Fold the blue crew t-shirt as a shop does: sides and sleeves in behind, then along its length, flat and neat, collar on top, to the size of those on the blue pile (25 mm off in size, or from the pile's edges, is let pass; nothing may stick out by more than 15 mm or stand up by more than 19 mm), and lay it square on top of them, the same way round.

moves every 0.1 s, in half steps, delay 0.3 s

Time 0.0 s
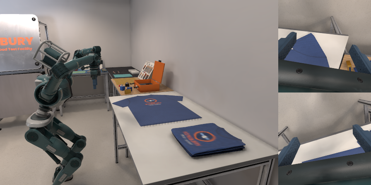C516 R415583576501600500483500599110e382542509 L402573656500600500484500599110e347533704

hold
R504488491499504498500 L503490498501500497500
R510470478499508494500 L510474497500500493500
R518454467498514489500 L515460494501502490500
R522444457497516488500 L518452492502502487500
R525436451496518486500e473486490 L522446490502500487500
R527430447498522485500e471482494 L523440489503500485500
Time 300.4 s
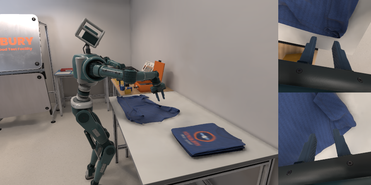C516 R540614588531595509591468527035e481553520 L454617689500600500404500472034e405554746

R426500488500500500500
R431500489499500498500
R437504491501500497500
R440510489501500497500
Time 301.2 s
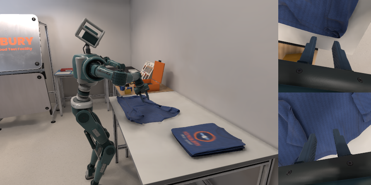C516 R511615583535593510589464527035e469553507 L454617689500600500404500472034e405554746

R456532491501500497500
R464530493501500495500
R471526494501500495500
R476522495501500495500
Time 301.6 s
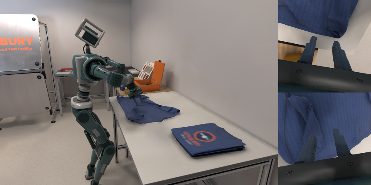C516 R499622580537592511588461527035e463554503 L454617689501600500404500472034e405554746

R479522496501500495500
R482522497503500494500
R486522496503500494500
R492520498501500495500
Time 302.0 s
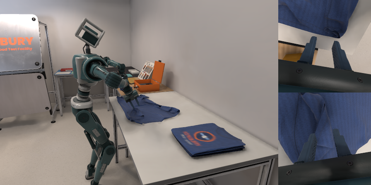C516 R493628579542590512586456526035e460555501 L454617689501600500404500472034e405554746

R496512500
R500504500501500497500
hold
hold
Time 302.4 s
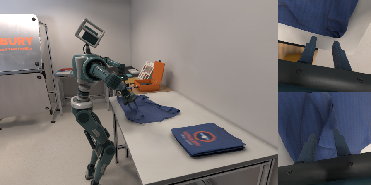C516 R491632578545588514584453526035e460556501 L454617689501600500404500472034e405554746

R498500501500500500507 L499504498500486500511
R499502503 L497508499500474500500
L496508498500470500500
R500504500 L496508498500470500500
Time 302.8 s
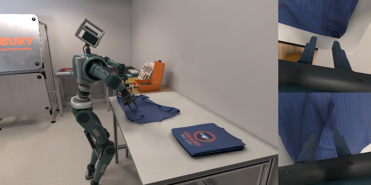C516 R491633578546588514584452525035e460556501 L454617689501600500404501470034e405554746

R500504500 L497510499500470500500
R499502503 L499510498500472500500
R499502503 L499510498500472500500
L497508499500470500500
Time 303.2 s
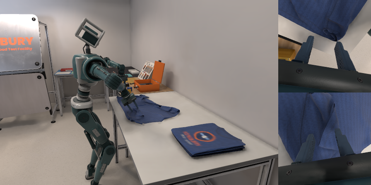C516 R490633579546588514584452525042e460557501 L453619689500600500414500450045e405556746

R500504500 L497510499500470500500e502500499
R498504501e507498505 L496510498500470500500
R499504503e509496504 L498510497500470500500
Re505500504 L499510498500472500500
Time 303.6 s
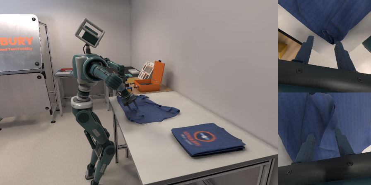C516 R490634579546588514584452525042e461557502 L453621688500600500427500432045e405557746

R498504501 L499512498500472500500
L497512499500470500500
R499504503 L497512499500470500500
L500510500500470500500
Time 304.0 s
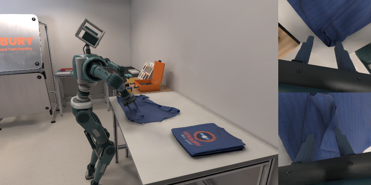C516 R490634580546588514584452525042e462557502 L452623688500600500444500417045e405558746

R501504502 L499512498500470500500
R500504500 L499512498500468500500
R499504503 L499512498500464500500
R501504502 L499512498500462500500
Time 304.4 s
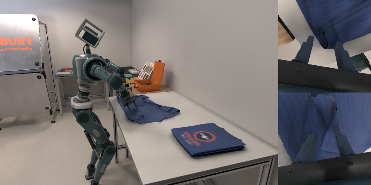C516 R490635580546588514584452525042e463558503 L452625688500600500464500407045e405560745

R501504502 L497514499500462500500
R502504503 L497512499500462500500
R502504503 L499512498500464500500
R502504503 L499514498500468500500
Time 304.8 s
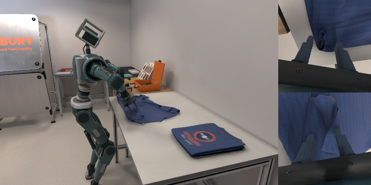C516 R490636580546588514584452525042e463558503 L452628687500600500491500400045e405562745

R502504503 L499514498500472500500e503502498
R504502502 L500514500500476500500
R504502502 L500514500500482500500
R504502502 L500516500500488500500
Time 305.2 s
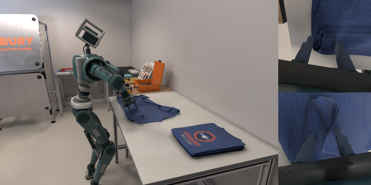C516 R491637581546588514584452525042e464559504 L451631687500600500517500401045e405565745

R505502501 L500516500
R508502502 L500514500
R509502504 L500514500
R512500505 L500516500
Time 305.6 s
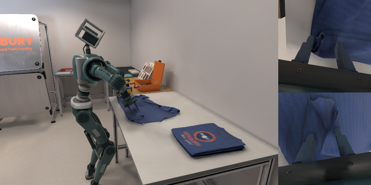C516 R492637582546588514584452525042e465559505 L452635687500600500529500404045e405566744

R515500505 L500518500
R517500506 L498518501
R517500506 L498516501
R517500506 L500514500
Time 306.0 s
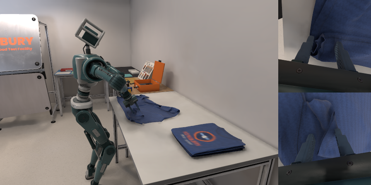C516 R494638582546588514584452525042e466560505 L452638687500600500529500404045e405567744

R511502503 L499510498
hold
L500500500
hold
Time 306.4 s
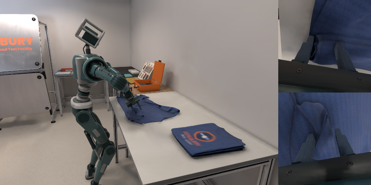C516 R498638584546588514584452525042e468560507 L452641687500600500529500404045e405569744

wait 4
R500500500500500500460 L500500500500500500490
R500500500500500500460 L500500500500500500490
R500500500500500500460 L500500500500500500490
L500500500500500500490
L500500500500500500490
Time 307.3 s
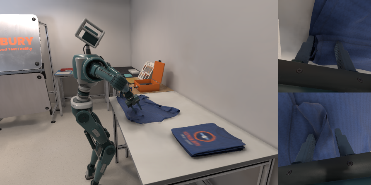C516 R498638584546588514584452525037e468560507 L451641687500600500529500404040e405569744

L500500500500500500490
L500500500500500500490
L500500500500500500490
L500500500500500500493
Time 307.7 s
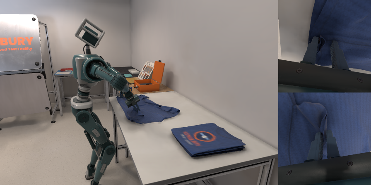C516 R498638584546588514584452525005e468560507 L451641687500600500529500404025e405569744

L500500500500500500494
hold
hold
hold
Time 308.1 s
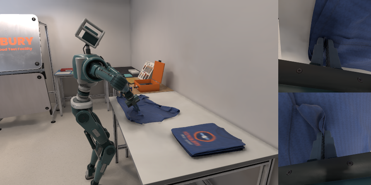C516 R498638584546588514584452525003e468560507 L451641687500600500529500404006e405569744

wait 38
R501500502
R503500501 L501500497
hold
hold
R503500501
hold
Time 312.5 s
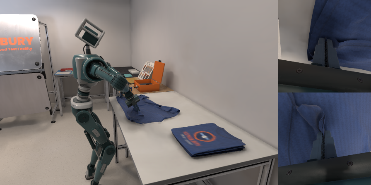C516 R498638584546588514584452525003e468560507 L452641687500600500529500404004e405569744

L501500497
R503500501
hold
hold
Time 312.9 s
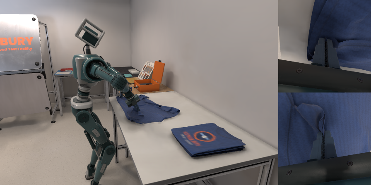C516 R498638584546588514584452525003e468560507 L452641687500600500529500404004e405569743

R500502500
hold
hold
R503498501
R504494502499500503500 L502498499
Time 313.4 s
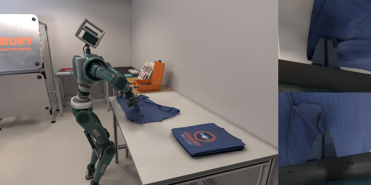C516 R499638584546588514584452525003e468560507 L452641686500600500529500404004e406569743

R505488501499500505500 L503492501
R508484502497500506500 L504488502
R508482502498500508500 L505486504
R509478504496500509500 L505484504
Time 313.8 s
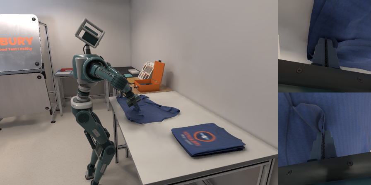C516 R499637584544589514585454525003e468560507 L452640686500600500529500404004e406569743

R509476504496500509500 L505484504
R509478504496500509500 L505484504
R509480504498500508500 L505484504
R507482505498500508500 L505488504
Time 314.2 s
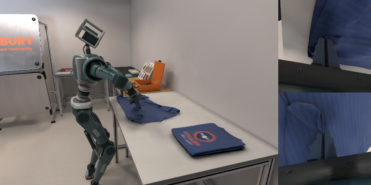C516 R501633585539591511587459526003e469558508 L453637687500600500529500404004e406568744

R505486504500500507500 L502492503
R503492501
R502498499 L500498500
hold
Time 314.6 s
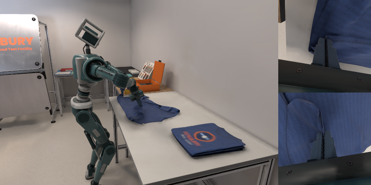C516 R503628586533594510590465527003e471556509 L454634688500600500529500404004e405566744

R500500500
hold
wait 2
R507500500498500504500 L506498503
R514498504496500509500 L510496506
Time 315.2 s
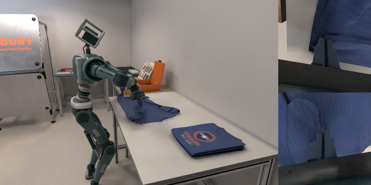C516 R503628586533594510590466527003e471556509 L454634688500600500529500404004e405566744

R517498506495500512500 L512496505
R516498507495500512500 L510496506
R515498505497500511500 L511498507
R515498505497500511500 L511498507
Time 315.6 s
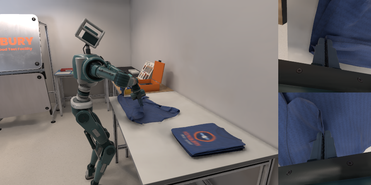C516 R505628586529595508592470527003e472556510 L455634689500600500528500404004e406566744

R515498505495500512500e519490517 L512498505
R515500505495500512500 L512500505
R515500505498500513500 L510500506
R515500505498500513500 L510500506
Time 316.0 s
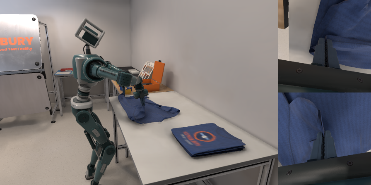C516 R508627588520598506594479528003e476556513 L457633690500600500528500404004e406565744

R515500505495498512500 L510502506
R515504505495498512500 L511502507
R515506505497500511500 L511504507
R515510505497500511500 L510504506
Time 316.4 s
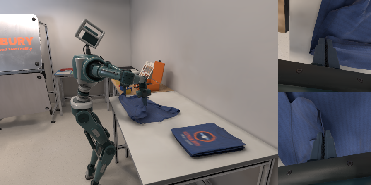C516 R511627589511599503595489528003e480555517 L460633691500600500528500404004e407566744

R515512505495500512500 L510506506
R513514506495500512500 L510508506
R515516505497500511500 L510510506e507496496
R515518505497500511500 L510510506
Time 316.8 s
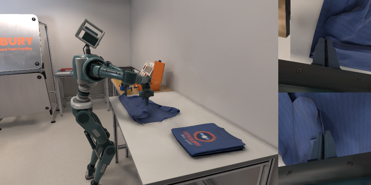C516 R514629590502600501596498529003e483555522 L462634693500600500529500404004e408566743

R513520506496500514500 L510510506502500499500
R512520505495500512500 L508512507
R508512502 L507506505
hold
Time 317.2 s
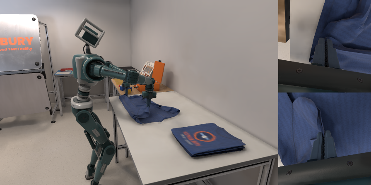C516 R518633591491600497595509529003e488557529 L465636694500600500529500404004e409566742

hold
R500500500501500502500
L500500500
hold
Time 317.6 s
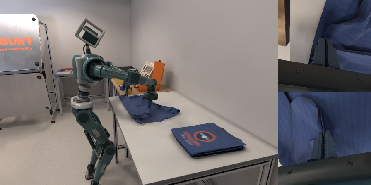C516 R519635592489599496595511529003e488558531 L466637695500600500529500404004e410566742

hold
R500504500499500505500 L501502502
R501508502495500512500 L501506502
R501510502494500517500 L499508503
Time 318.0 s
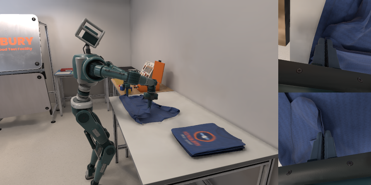C516 R519635592488599497595512529003e488558531 L466637695500600500529500404004e410566742

R503512501493500520500 L500508504
R503514501494500522500 L500510504
R501514502493500520500 L502510503
R501514502494500517500 L502508503
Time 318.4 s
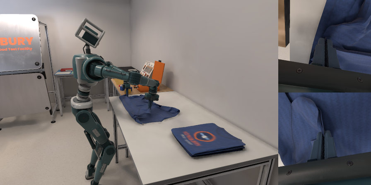C516 R519636592479597493593522528003e490559535 L466638695500600500529500404004e410567742

R503510501495500515500 L499506503
hold
R500502500
hold
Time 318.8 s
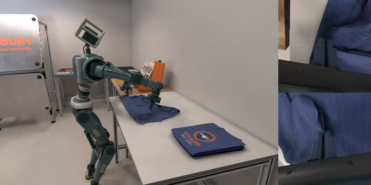C516 R519639592465593489589537527003e493562543 L466640696500600500529500404004e410567742

hold
hold
R500498500501500502516
hold
R502496499500500500500
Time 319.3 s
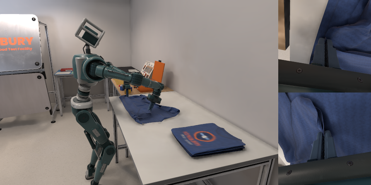C516 R519640592463592489588539526003e493563545 L466640696500600500529500404004e409567742

hold
hold
R501500502
hold
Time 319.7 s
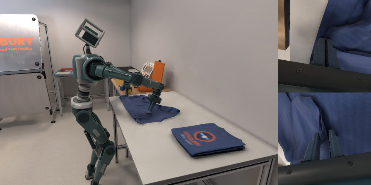C516 R519639592463592489588539527019e493563545 L466640696500600500529500404004e409567742

hold
hold
R511500503
R525500507
R528502509
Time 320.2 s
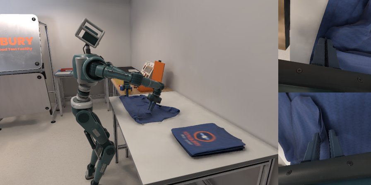C516 R520639592463592489588539527019e493563545 L466640696500600500529500404004e409567742

R525502507
R521500504501500497500
R517500502
R514500501501500497500
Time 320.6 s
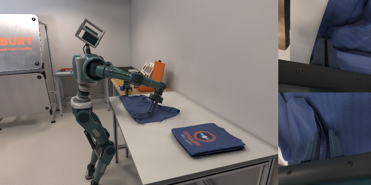C516 R524639594462592489588539527019e494564549 L466640696500600500529500404004e409567742

R509500499501500497500
R503492498501500497500
R500484493500500496500
R499474491501500495500
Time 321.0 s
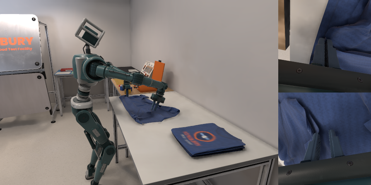C516 R527639594464593489589538527019e495564552 L466640696500600500529500404004e409567742

R498468489502500492500
R498470489502500492500
R497474488502500492500
R495482487503500494500
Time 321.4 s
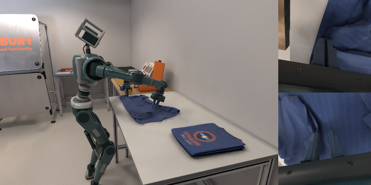C516 R528636593467594490590535527019e494562548 L466640696500600500529500404004e409567742

R488488484503500494500
R480492482502500492500
R474492478502500492500
R467494475504500491500
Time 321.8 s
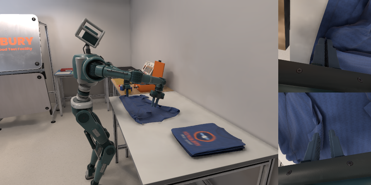C516 R527630590473596492592528528019e492558539 L466640696500600500529500404004e409567742

R462494474504500491500
R456496472503500489500
R458498471502500492500
R473500481501500495500
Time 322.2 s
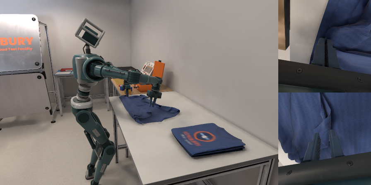C516 R522629586479598494593522528019e488556531 L466640696500600500529500404004e409567742

hold
hold
hold
R481508504501500495488
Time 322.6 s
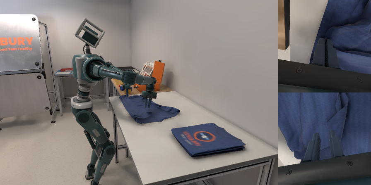C516 R514628580486599496595515529019e482555521 L466640696500600500529500404004e409567742

R465516507505500488500
R462520506504500486500
R466520506505500488500
R475520505505500488500
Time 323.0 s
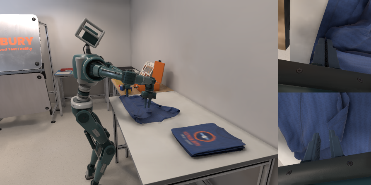C516 R512629581488599496595513529016e482555520 L466640696500600500529500404004e409567742

R484522505503502489500
R491524505502502492500
R498526504502500492500
R499524503503498494500
